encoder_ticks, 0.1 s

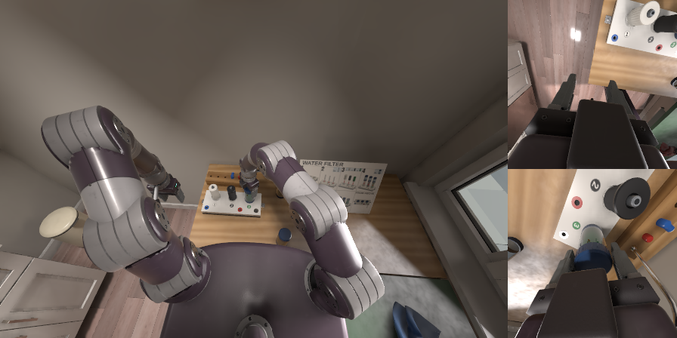R joints -31 58 21 68 0 32 -99, 467 59 145, 1 0 -100, 76 65 1, 68. L joints 32 13 34 110 0 23 -32, 330 360 282, 1 1 -100, 0 -100 -1, 60. Torso joints 878. Base. Camera 16 7 945, 59 4 -81, 7 -100 0
1691,2712,2289,2823,2048,2408,917,68,2415,2193,2432,3297,2048,2309,1680,60,878,0,0,2048

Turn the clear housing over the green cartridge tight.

1692,2715,2287,2819,2050,2413,796,68,2415,2193,2432,3297,2048,2309,1680,60,878,0,0,2048
